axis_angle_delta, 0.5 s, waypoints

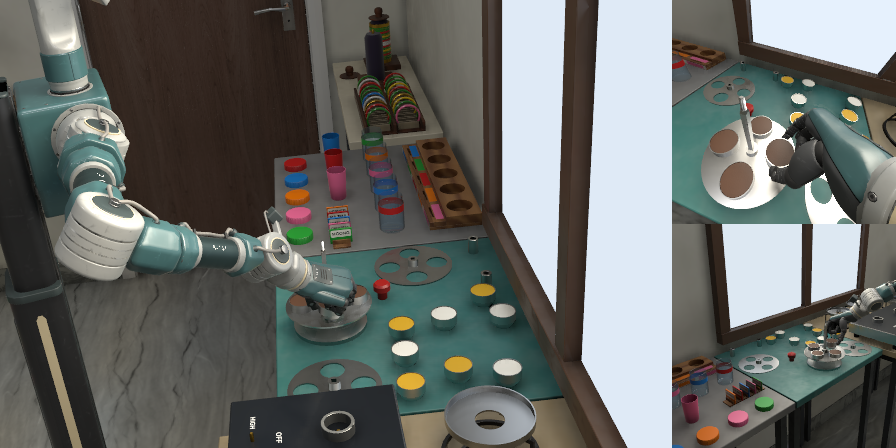R 410 -311 883, 12 45 -88, 96 -27 0, 28, tips 15 16 124, 15 74 126, 7 45 63, -10 43 56, -22 42 51. Base. Camera 23 -1631 1745, 26 85 -46, 94 -34 -9

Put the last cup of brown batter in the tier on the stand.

position: 0.1 0.1 -1.3; rotation: -0.64 -0.49 -0.59 0.4; gripper: 1.3; thumb: 0.1 1.2 -0.2; index: 0.2 -1.3 -0.3; middle: 0.0 0.0 0.0; ring: 0.1 -0.1 0.2; little: 0.1 -0.1 0.1
